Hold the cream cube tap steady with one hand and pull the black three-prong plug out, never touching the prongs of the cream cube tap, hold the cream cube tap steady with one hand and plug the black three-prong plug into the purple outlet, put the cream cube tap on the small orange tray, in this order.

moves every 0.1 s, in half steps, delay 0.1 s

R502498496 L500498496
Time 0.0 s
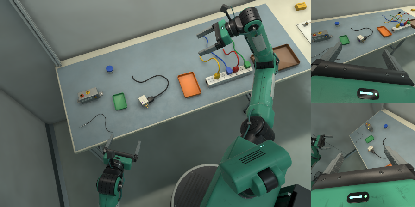C566 R537718410416553487502527596110e629770420 L460761320517540590598506479110e450800200

R502494496 L500494496
R500482496e500482500 L502482498e500484502
R500466496e498468500 L502466498e502468502
R502452496e500454500 L502452496e500456502
R502446496e508442499 L502446496e496452504
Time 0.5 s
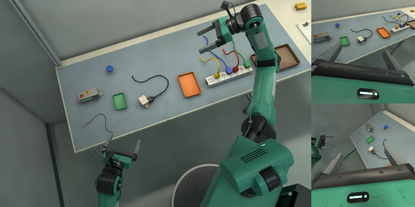C566 R537712410416553487502527596110e629763420 L460754320517540590598506479110e450793200

R500448496e508444499 L500448496e496454504
R500456496e502456500 L500456498e500460502
R500458498e498462500 L500460498e502462500
R502454498e498458500 L500456498e500460500
R502458496e498460500 L502458496e500460500
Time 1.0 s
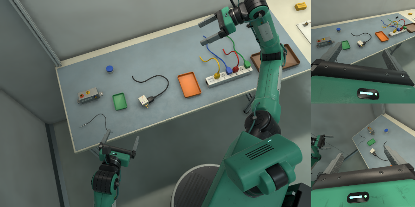C566 R537699410416553487502527596110e630750420 L460741320517540590598506479110e449781201

R502462496e496466500 L502464496e502464498
R500472496e490480501 L500474496e506472496
R500488496 L500486496e504486498
hold
hold
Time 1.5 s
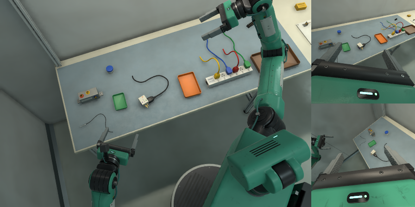C566 R537694410416553487502527596110e628745420 L460736320517540590598505479110e450775200

hold
hold
R465524510502506498460
R428552523502512496460
R416564527502516494471e488502503
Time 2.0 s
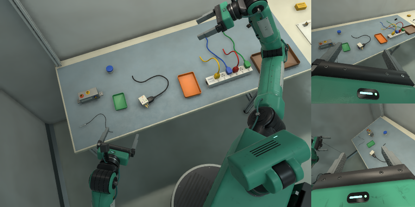C566 R532698412416554490505526596085e629745420 L460736320517540590598506479110e450775200

R418564525502518494500e476508506
R423566517502518494500e465516508
R425572509504520494500e457522507
R430578499504522494500e454528505
R434580492504522494500
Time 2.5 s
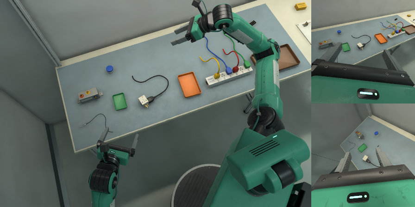C566 R508720417420560507526523594066e619750422 L460736320517540590598506479110e450775200

R441584482505524492500
R448588475503526492500
R458590467503526492500
R464590462505524490500
R471590460505524490500 L502498498
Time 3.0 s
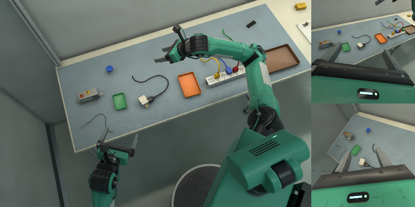C566 R494745410430566527549516586066e606760421 L460736320517540590598506479110e450774200

R475592458503524492500
R477596458503522492500
R476594462505522492500
R476596464503522492500
R476598466503520492500
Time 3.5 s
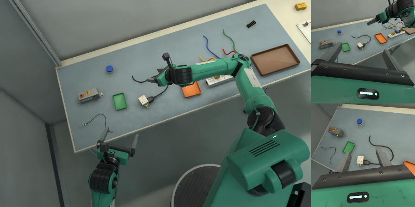C566 R487772400443569544567509573066e592774415 L460736320517540590598506479110e450774200

R476598472503520492500
R473598478503518492500e459522483
R469598482502518494500e460492499
R469596488502516494500e456482501
R466594492502514494500e452482499
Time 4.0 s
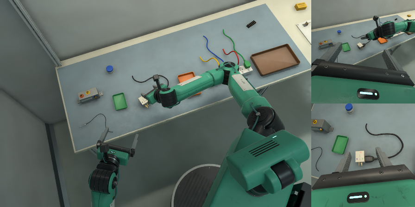C566 R478800395456571555580502560066e581778412 L460736320517540590598506479110e450775200

R468584496502514496500e450482499
R482550497500508498500e468488500
R496514498
hold
hold
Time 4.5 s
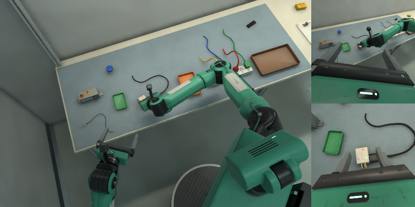C566 R474812394461572558583500555066e574776411 L460736320517540590598506479110e450775200

hold
hold
hold
R502496498
hold
hold
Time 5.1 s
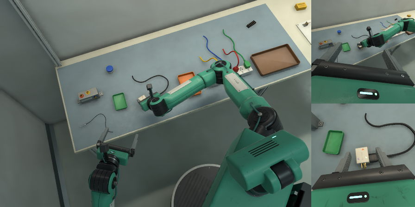C566 R474812394461572558583500555066e574776411 L460736320517540590598505479110e450775200

hold
R487534509500502500490
R473566520
R472562524
R482538525
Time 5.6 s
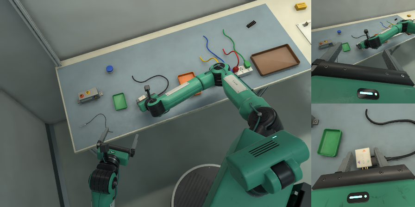C566 R469823398462572558584500554056e573779409 L460736320517540590598505479110e450775200

R493518514500500500500
hold
hold
R500496500500500500460
R500498500500500500460
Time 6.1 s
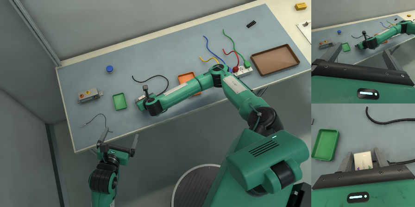C566 R468825400462572558584500554053e572780409 L460736320517540590598506479110e450775200

R502498500500500500460
R502498498500500500490
R502498498500500500490
R502498500500500500490
R502498500
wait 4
R502460498 L505496508501506508460
R502422498e491468513 L509494521501512516460
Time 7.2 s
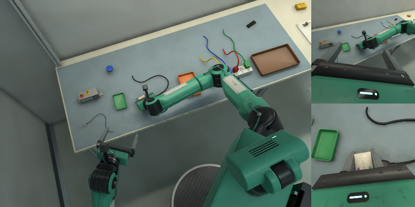C566 R468824400463572558584499554040e572779409 L460736320517540590597506478110e449774201

R500400498e487460517 L508492525501514520460
R502394500e485460515 L508494525501516520465
R502392498e481446519 L509494523501516518500
R502390498e479432521 L509492523501514518500
R500390498502500500500e479434519 L509492523501514520500
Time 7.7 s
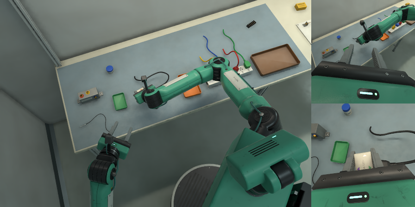C566 R468797400462572558584500554040e569764415 L462734328523543587591524465049e447771210

R500392498502498500500e479426517 L507494522503514520500
R502392498502494498500e485426515 L509494523503514518500
R504392498504492494500e485426511 L509492523501514518500
R506406494511484493500e495426512 L509492523501514518500
R506422494515478491500e503440510 L509494523501514518500
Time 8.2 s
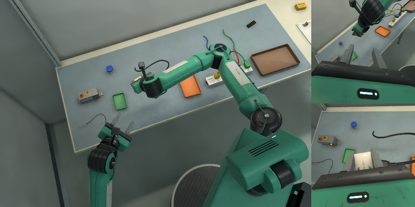C566 R468770400461571558582497558040e566748418 L463733334526546585580538454049e446768217

R506448494517474487500 L509494523501514520500
R506474496517472487500 L506492524501514520500
R506490496517470487500 L506494524501516518500
R506496494517470487500 L509494523501516518500
R509496493519470487500 L507494522503514520500
